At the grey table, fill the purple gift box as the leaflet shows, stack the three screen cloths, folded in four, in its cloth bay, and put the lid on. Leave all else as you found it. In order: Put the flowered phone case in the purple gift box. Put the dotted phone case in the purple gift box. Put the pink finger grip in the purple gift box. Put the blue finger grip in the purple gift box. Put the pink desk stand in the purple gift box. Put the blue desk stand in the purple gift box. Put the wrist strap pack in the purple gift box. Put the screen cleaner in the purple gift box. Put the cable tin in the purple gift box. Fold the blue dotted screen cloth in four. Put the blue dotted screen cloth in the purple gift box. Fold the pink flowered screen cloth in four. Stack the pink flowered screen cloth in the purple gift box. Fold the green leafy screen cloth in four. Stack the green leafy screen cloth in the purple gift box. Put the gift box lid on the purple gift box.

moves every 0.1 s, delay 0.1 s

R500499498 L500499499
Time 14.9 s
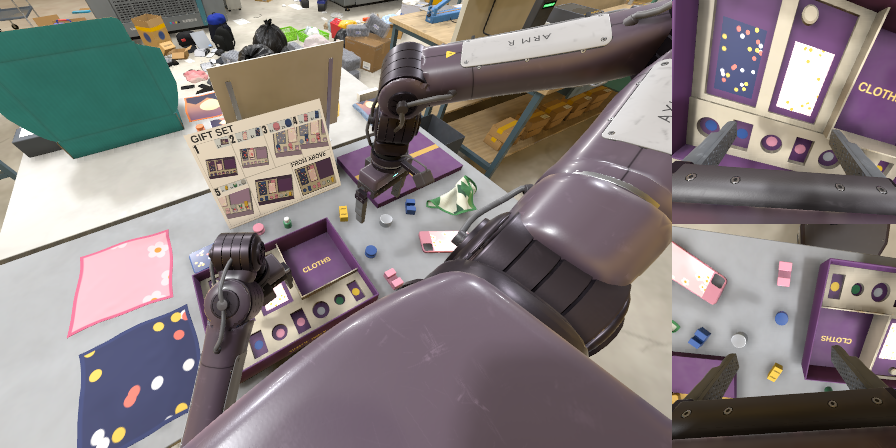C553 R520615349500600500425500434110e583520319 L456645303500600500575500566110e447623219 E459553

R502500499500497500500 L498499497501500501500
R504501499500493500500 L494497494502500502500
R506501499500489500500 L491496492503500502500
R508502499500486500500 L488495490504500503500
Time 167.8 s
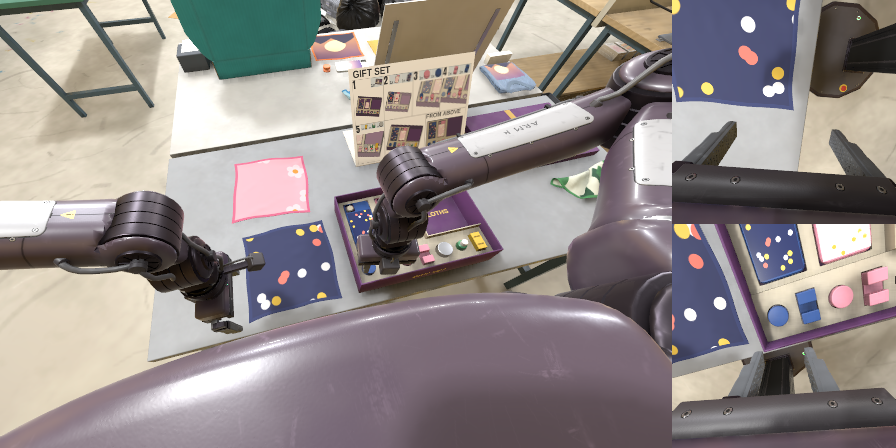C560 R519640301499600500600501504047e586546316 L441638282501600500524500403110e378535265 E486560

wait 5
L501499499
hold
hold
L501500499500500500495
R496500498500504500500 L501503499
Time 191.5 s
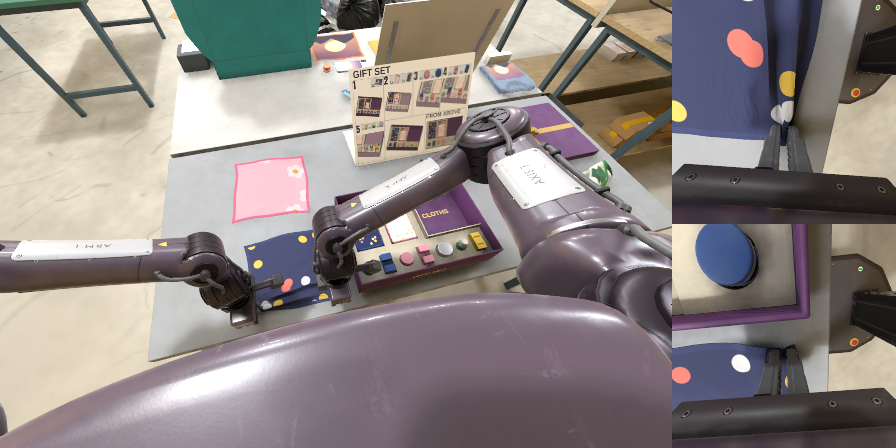C560 R495672297500600500524500403006e555569324 L443672284500600500524500403008e382561271 E486560

R500487502500500500495 L500487502499500501500
R500487502 L500487501
R500487503 L500487502
R500488503 L500488502
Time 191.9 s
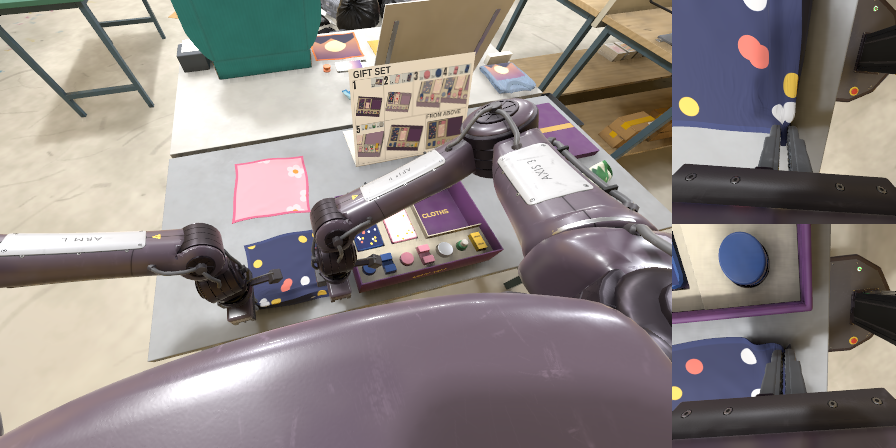C560 R494667298500600500524500403003e556566324 L442667286499600499524500403008e382559271 E486560

R500491502 L500491501
R500494501 L500494501
L500497500
R501499499
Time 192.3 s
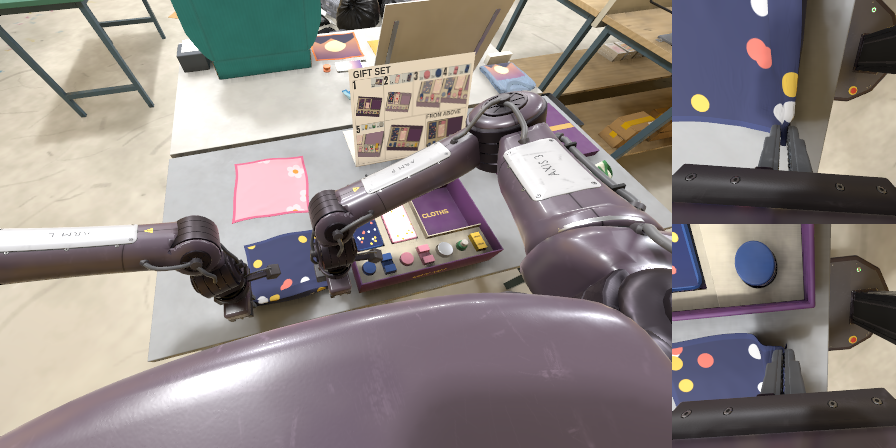C560 R494663299500600500524500403002e557564325 L442663287499600499524499403008e381556270 E486560

hold
hold
hold
R500496502 L500497502
R499493505 L499494504
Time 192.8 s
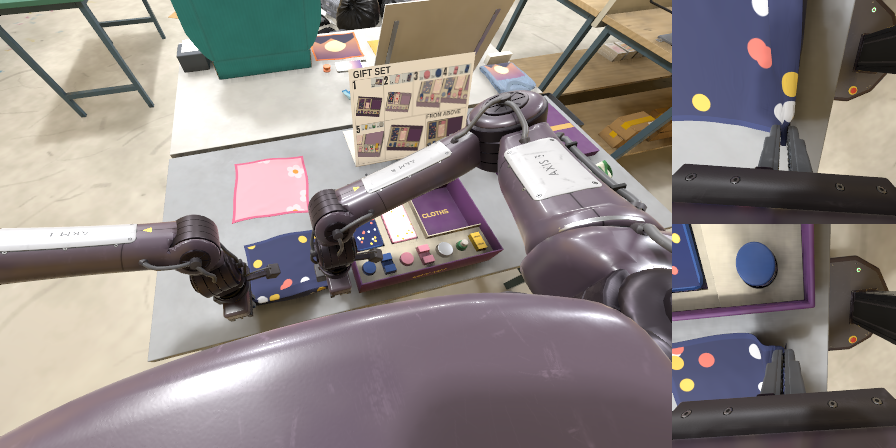C560 R494663299500600500524500403002e557564325 L442663287499600499524499403008e381556270 E486560

R498491508 L498492506
R498489510 L498491508
R498487511 L497491509
R498488511 L497491509
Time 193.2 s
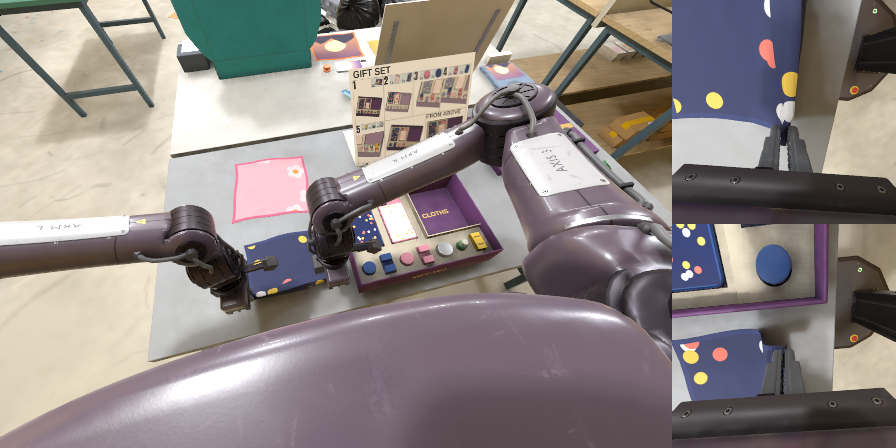C560 R493659303500600500524500403002e557561325 L441660290499600499524500403008e380554270 E486560

R498489512 L497491510
R498489513 L497492511e501491503
R497490514e496490501 L497493511
R497492515 L497494511
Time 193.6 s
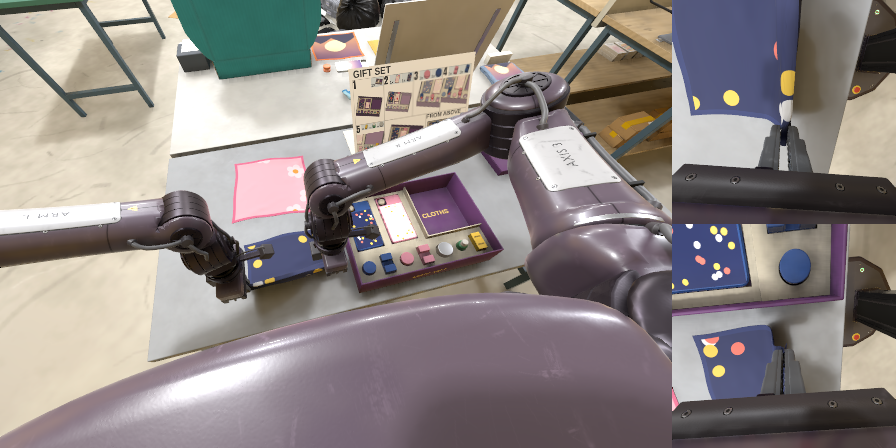C560 R492653309500600500524500403002e558558325 L439656295499600499524499403008e380551270 E486560

R497494515 L497495512
R497495515 L497496512
R497497515501500499500 L496497512
R497499515 L496498512
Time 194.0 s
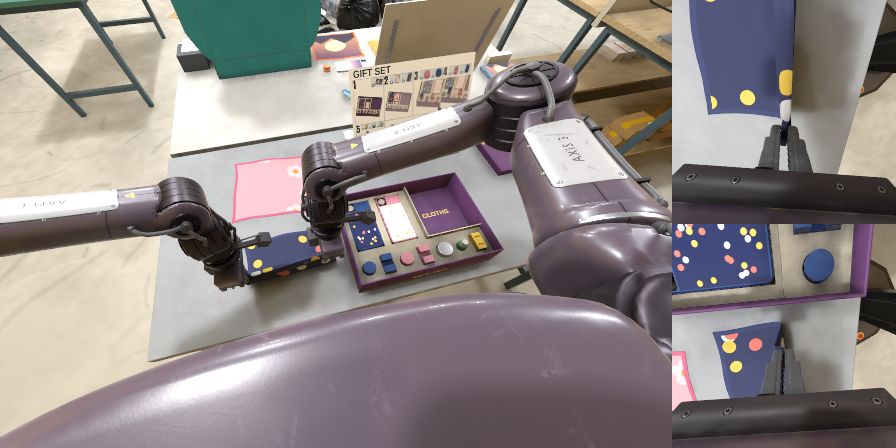C560 R490651317500600500524500403002e558555326 L438654301499600499524499403008e381549271 E486560

R496501515 L496501512
R497503515 L497503512
R497506515 L497504511
R498507514 L497505511
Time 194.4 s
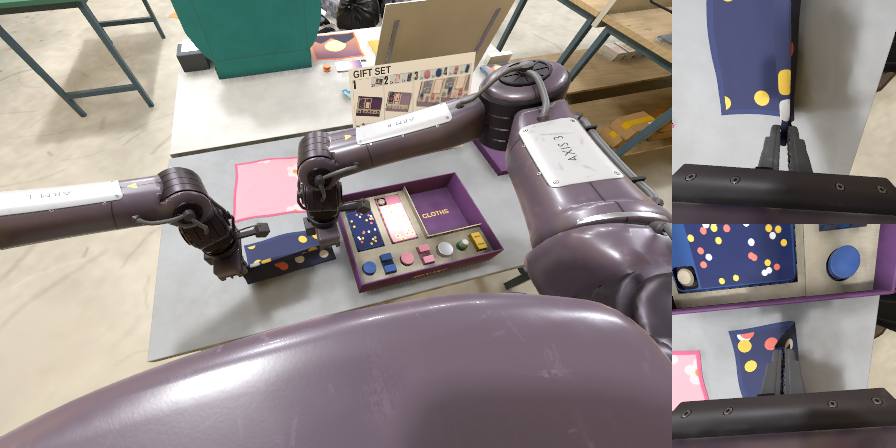C560 R488652324501600500524500403002e556554326 L436655306499600499524499403008e382549272 E486560

R498508514 L497506511
R498509514 L497507510
R498510512 L497508509
R498511511 L497509508
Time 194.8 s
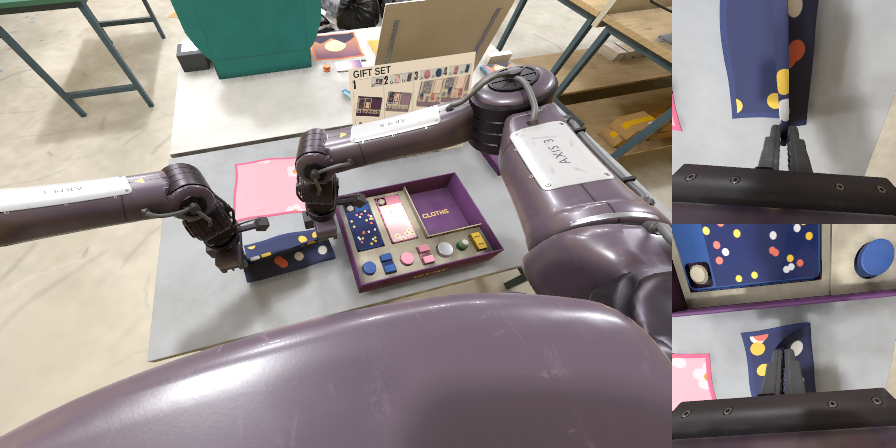C560 R487656330501600500524500403002e554556326 L434658311499600499524499403008e383551273 E486560

R499512510 L497510507
R499513509 L498511507
R499513508 L499510505
R500512506 L499509504
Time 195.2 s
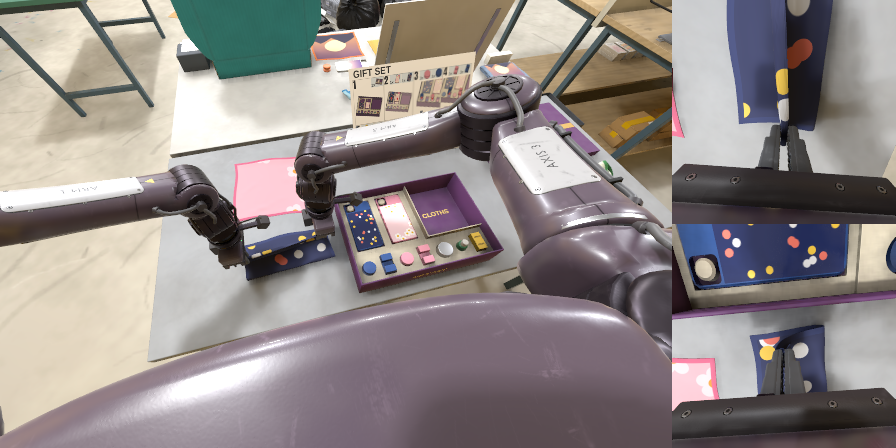C560 R485661334500600500524500403002e551559326 L433662315500600499524499403008e385553275 E486560

R501509504 L499507503
R501506503 L499505501
hold
R501500500
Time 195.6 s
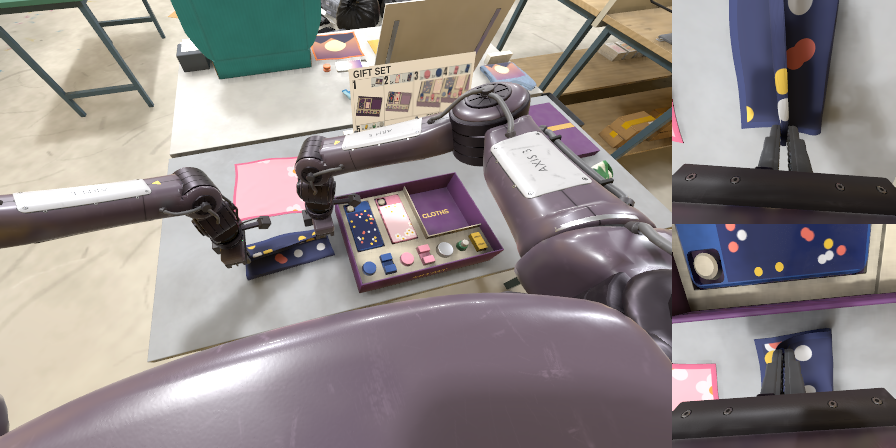C560 R485665336500600500524500403002e549561325 L433666317500600499524500403008e386555276 E486560

hold
R502499499500500500500
hold
hold
R502498497
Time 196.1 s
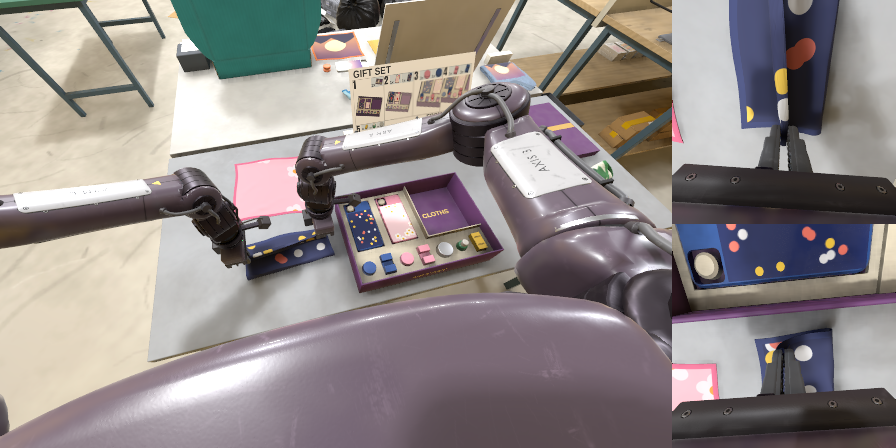C560 R485666337500600500524500403002e549561325 L433666317500600499524500403008e387555276 E486560

R502497495 L500499498
R503495493 L500498497
R504495491e500494501 L501498496
R504497490e499495501 L501498496
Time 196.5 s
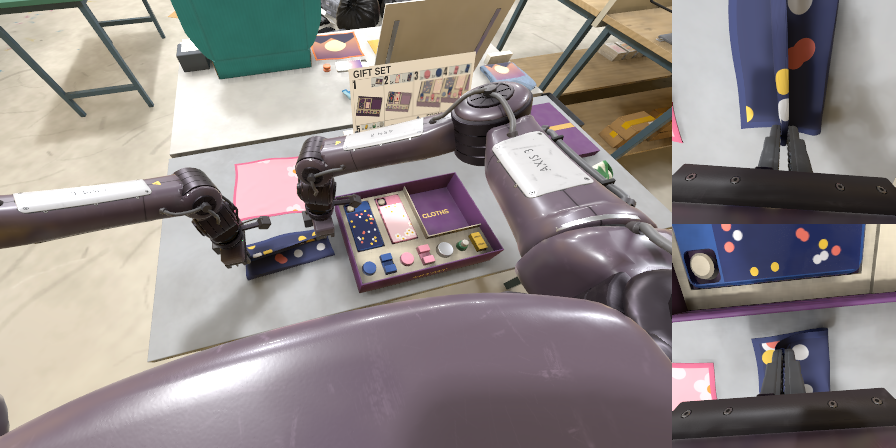C560 R485665335500600500524500403002e550561325 L433666317500600499524500403008e386555276 E486560

R503499491e500500500 L501499496
R503501493e502505499
R502501495e501504499 L500499498
Re498501500
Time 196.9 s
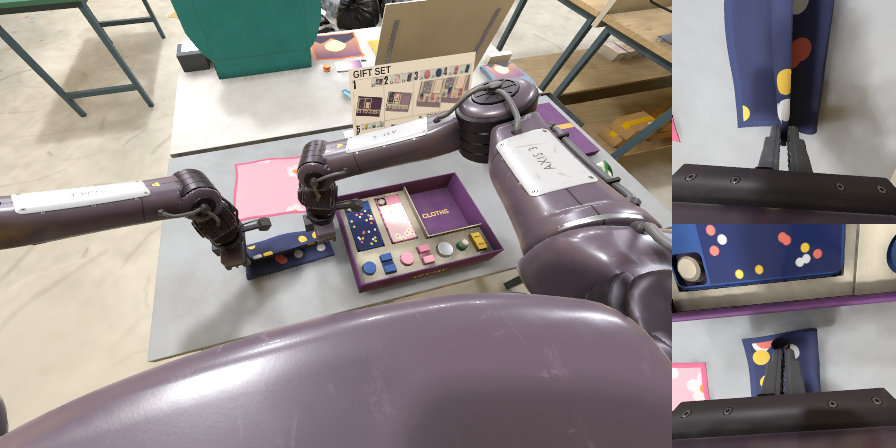C560 R486664332500600500524500403002e551560325 L433665315499600499524500403008e386555276 E486560

R501500498
hold
hold
R502495498 L501496497
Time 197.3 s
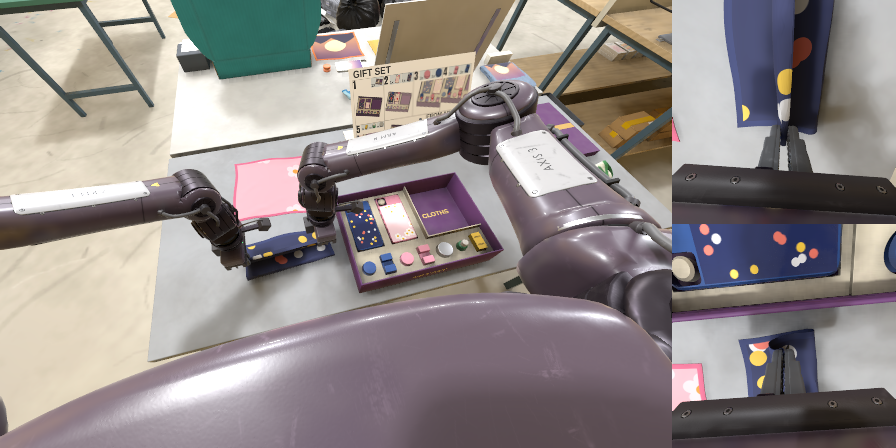C560 R486665331500600500524500403002e551561325 L433665315499600499524499403008e386555276 E486560

R502490496 L502493495
R503486494 L502490493
R503485493 L503488492e498491499
R503485491 L503488491
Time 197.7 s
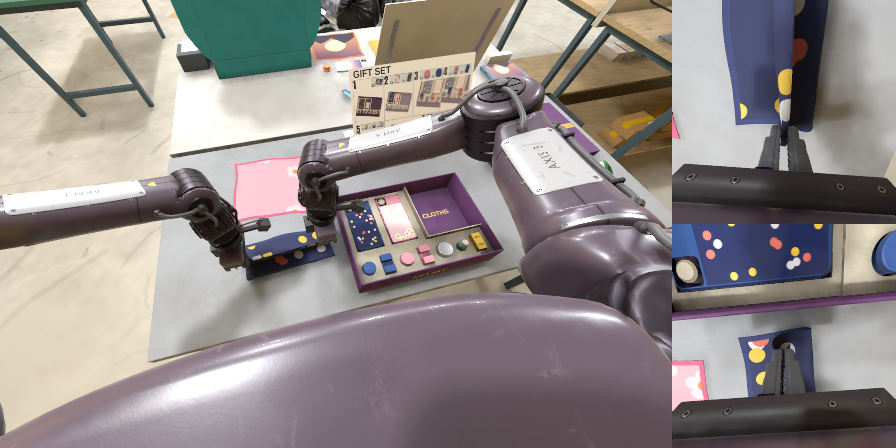C560 R486662330500600500524500403002e553559325 L434664314499600499524500403008e385554275 E486560

R503485490 L503489490
R503487488 L504490488
R504489485 L504492487
R505492483 L504494485
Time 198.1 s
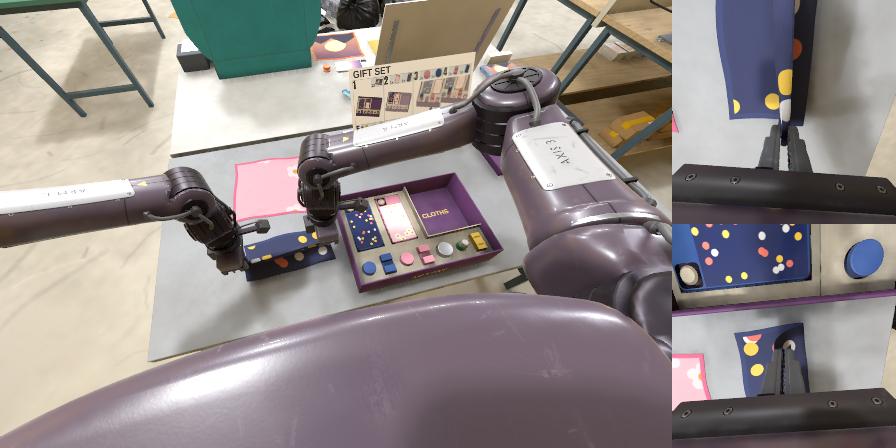C560 R487656326500600500524500403002e555556326 L435659310499600499524500403008e383551273 E486560

R505495482 L505495484
R505498482 L505497485
R505501482 L504499486
R505504483e500501500 L504502486
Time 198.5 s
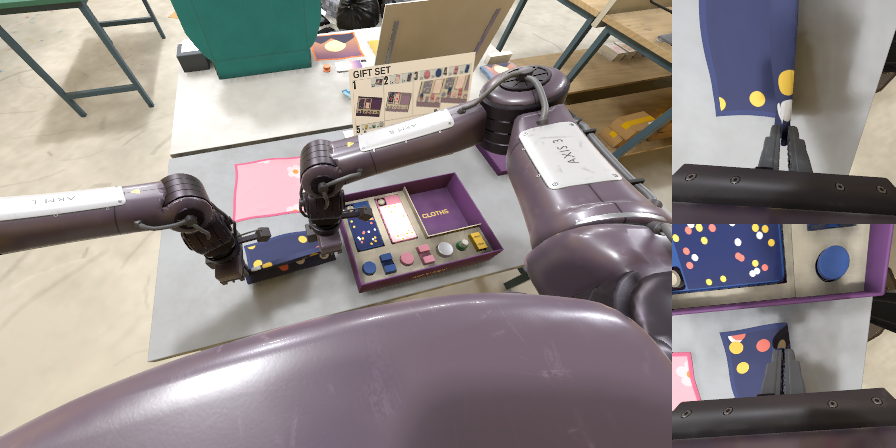C560 R489653318500600500524500403002e557556326 L437656303499600500524500403008e382551271 E486560

R505507483 L504504486
R504508483 L504506486
R504509484 L504507486
R504509485 L504506487
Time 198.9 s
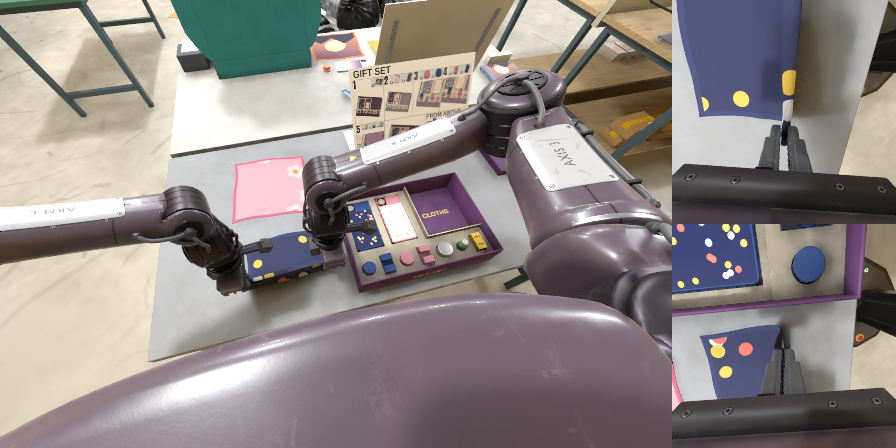C560 R491655312500600500524500403002e557558326 L438658298499600499524500403008e381552270 E486560

R504507487 L504505489
R503505489 L503504492
R502504493 L502503494
R502502496 L501501496
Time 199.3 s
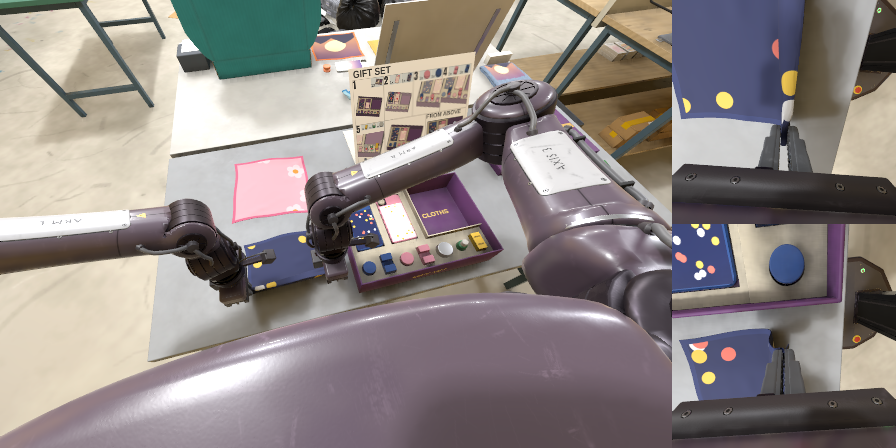C560 R493659306500600500524500403002e557561325 L440661293499600499524500403008e381554270 E486560

hold
hold
R500499502 L500499502
R499499506 L499499505
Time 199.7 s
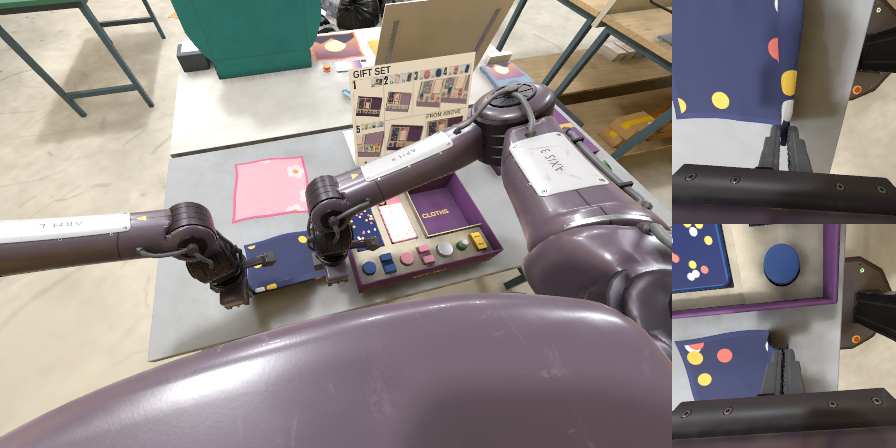C560 R493660305500600500524500403002e557561325 L440661292499600499524499403008e380555270 E486560

R498498509 L498498508
R498497510 L498497510e501496503
R498498511 L498497510e503496504
R498498513 L497498510e502497503
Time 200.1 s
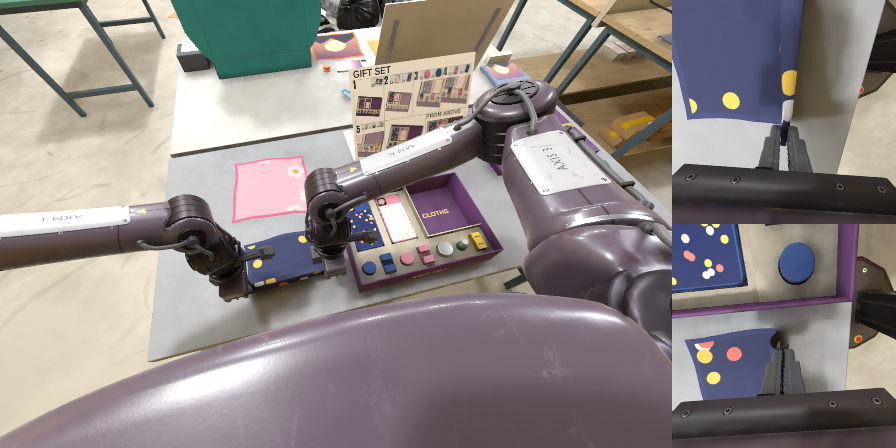C560 R492659308500600500524500403002e557560325 L439661296499600499524499403008e381554270 E486560

R497499512 L497498511e501496503
R497500512 L498499511
R498501512 L497501511
R498502512 L497501510
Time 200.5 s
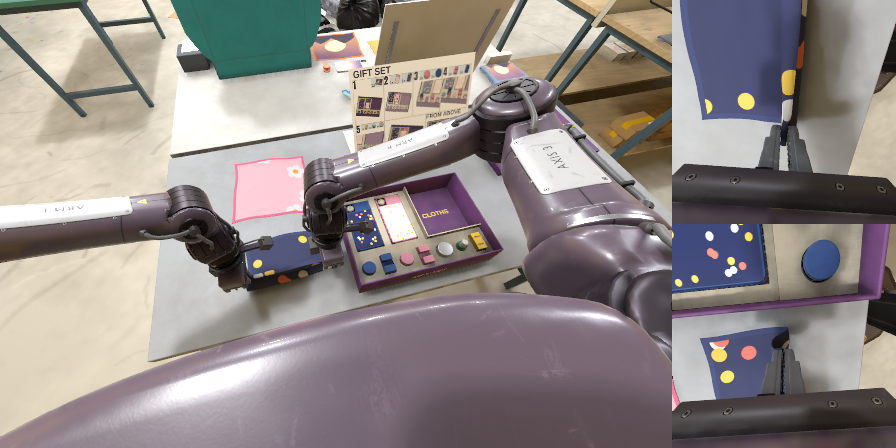C560 R490659315500600500524500403002e556560325 L437660302499600499524499403008e382553272 E486560

R498503511 L497502510
R498504511 L497502510
R498504512 L497503510
R498505512 L497504510
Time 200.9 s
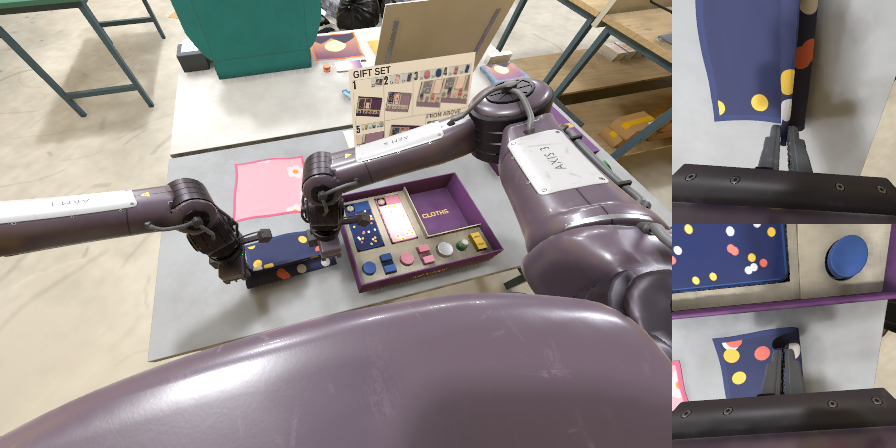C560 R489661320500600500524500403002e555560325 L436661306499600499524499403008e383553273 E486560

R498506511 L498504509
R499506510 L498505509
R499506508 L497505508
R499505507 L498504506
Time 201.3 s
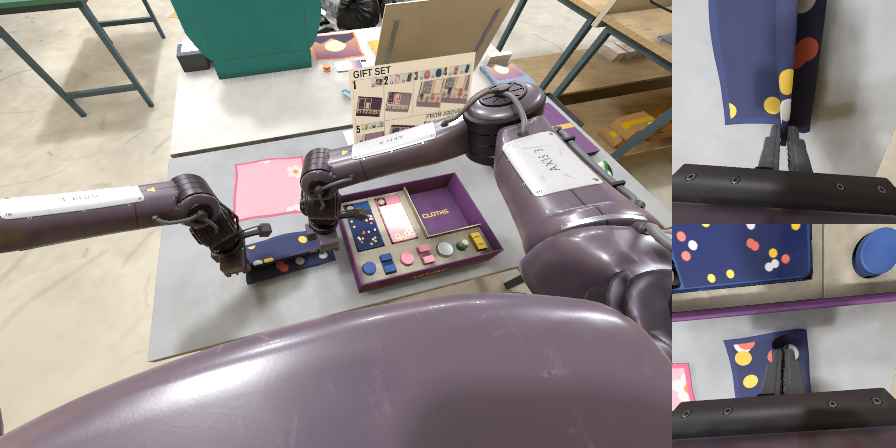C560 R488664326500600500524500403002e554561325 L434664311499600499524499403008e384554274 E486560

R499504506 L499503504
R500503504e494497501 L499503503
Re495497501
R501499500
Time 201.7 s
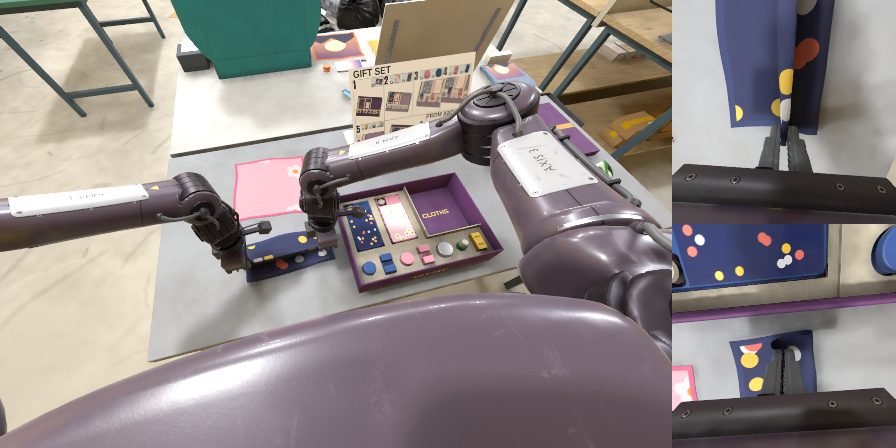C560 R487665328500600500524500403002e552561325 L434665313499600499524499403008e385555275 E486560

hold
hold
R500500504 L499500501
R499500508 L499500503
R498501509 L499500504
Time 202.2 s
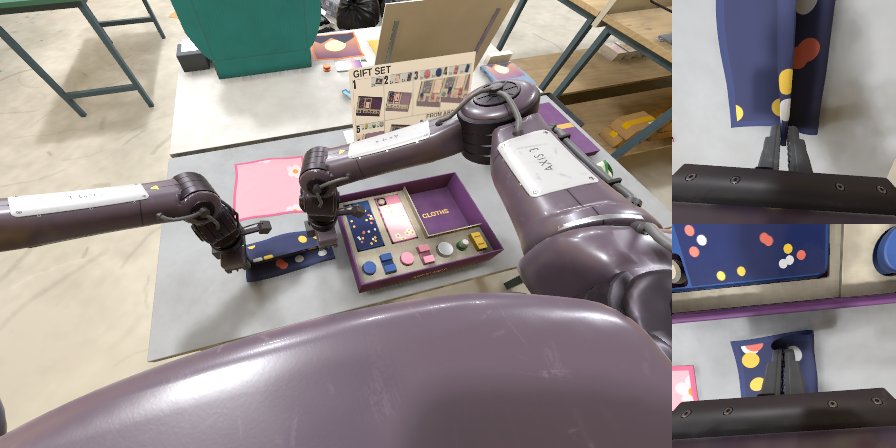C560 R487665329500600500524500403002e552561325 L434665314499600499524500403008e385555275 E486560

R499501508500500500512 L499500504500500500510
R500500504 L499500502500500500506
R501499502500500500524 L500500501500500500518
R501499502 L500499501
